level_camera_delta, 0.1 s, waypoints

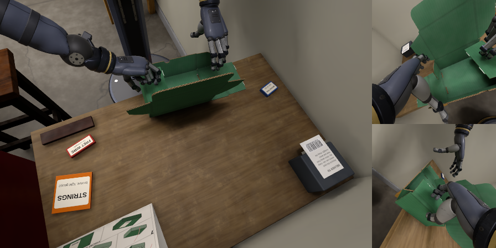R -103 541 371, 28 95 -15, 89 -20 42, 45, tips 15 16 124, 24 77 125, 6 77 125, -10 40 66, -21 39 60. L 80 502 471, -13 98 -13, -41 7 91, 96, tips 15 35 109, 21 -127 109, 4 -128 110, -15 -115 112, -30 -100 103. Base. Camera 631, 4 92 39, 100 -5 0

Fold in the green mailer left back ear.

R503507503499500502503t500500500i501504501m500500500r500501499l501500499 L501501500500499501500t500502498i500497498m500498498r502491496l495476482 B500500500
